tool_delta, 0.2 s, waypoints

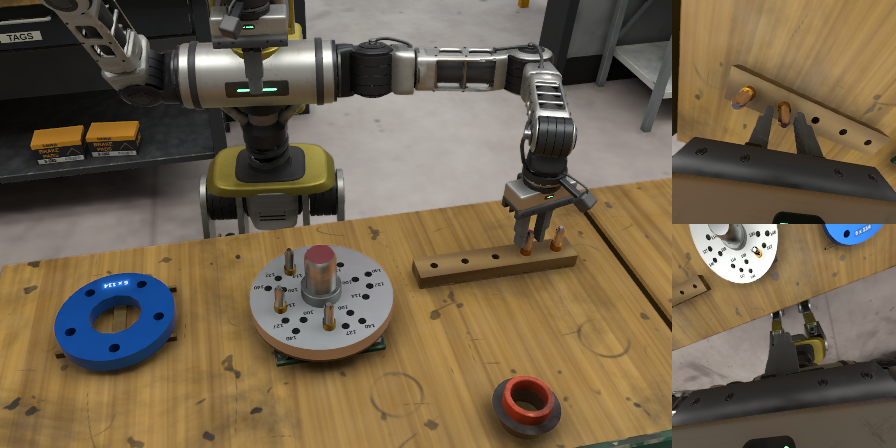R -133 510 940, 0 100 0, -100 0 -5, 0. L 331 775 870, 1 100 0, -92 1 -38, 29. Camera 841, -1 65 76, 100 1 0

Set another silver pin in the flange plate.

R500500500 L500500509500500500500
